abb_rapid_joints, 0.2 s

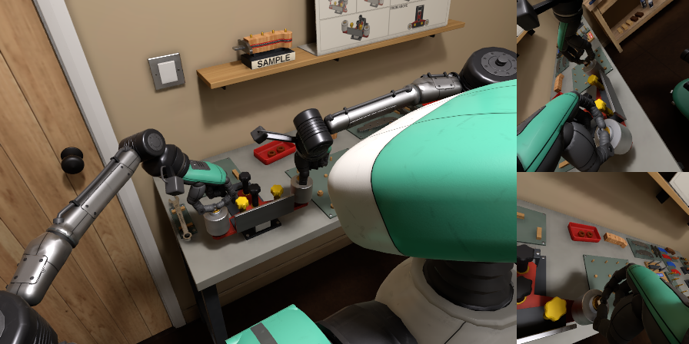R joints 127 32 -105 117 78 -98 119, 468 -90 132, 1 1 -100, 79 -62 0, 1, tips 17 35 106, 19 58 107, 6 44 63, -10 41 57, -22 41 52. L joints 112 56 -95 101 124 -68 -47, 478 132 132, 0 0 -100, -4 100 0, 0, tips 19 -36 106, 20 -54 108, 7 -44 63, -10 -41 57, -22 -41 52. Torso joints 219. Base. Camera -24 263 627, 71 -34 -62, -46 -88 -5
T_ROB_R: MoveAbsJ [126.9,32.3,-105.2,116.8,78.5,-97.7,118.5], vmax, fine, tool0;
T_ROB_R: g_MoveTo 0.6;
T_ROB_R: Set_thumb [17.3,35.1,105.8];
T_ROB_R: Set_index [18.6,57.6,107.1];
T_ROB_R: Set_middle [6.2,43.7,63.4];
T_ROB_R: Set_ring [-9.7,41.0,57.0];
T_ROB_R: Set_little [-21.6,40.7,51.7];
T_ROB_L: MoveAbsJ [112.3,56.1,-95.0,101.0,124.5,-67.8,-46.7], vmax, fine, tool0;
T_ROB_L: g_MoveTo 0.0;
T_ROB_L: Set_thumb [19.5,-35.7,105.9];
T_ROB_L: Set_index [20.0,-54.2,107.9];
T_ROB_L: Set_middle [6.7,-44.1,63.4];
T_ROB_L: Set_ring [-9.8,-41.3,57.0];
T_ROB_L: Set_little [-21.8,-41.0,51.9];
Set_torso [218.6];
Set_base [0.0,0.0,0.0];

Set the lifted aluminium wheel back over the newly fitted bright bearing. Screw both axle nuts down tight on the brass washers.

T_ROB_R: MoveAbsJ [130.6,23.6,-110.4,108.1,89.9,-102.4,135.7], vmax, fine, tool0;
T_ROB_R: g_MoveTo 0.0;
T_ROB_R: Set_thumb [18.3,40.6,103.3];
T_ROB_R: Set_index [19.6,52.2,104.6];
T_ROB_R: Set_middle [6.2,44.7,62.9];
T_ROB_R: Set_ring [-9.7,42.0,56.1];
T_ROB_R: Set_little [-21.5,41.2,50.7];
T_ROB_L: MoveAbsJ [109.3,49.1,-92.5,90.6,131.1,-79.8,-67.5], vmax, fine, tool0;
T_ROB_L: Set_thumb [18.9,-41.3,102.9];
T_ROB_L: Set_index [20.4,-47.8,104.4];
T_ROB_L: Set_middle [6.7,-44.5,62.7];
T_ROB_L: Set_ring [-9.9,-41.3,56.8];
T_ROB_L: Set_little [-21.2,-40.5,52.3];
Set_base [0.2,0.0,0.0];
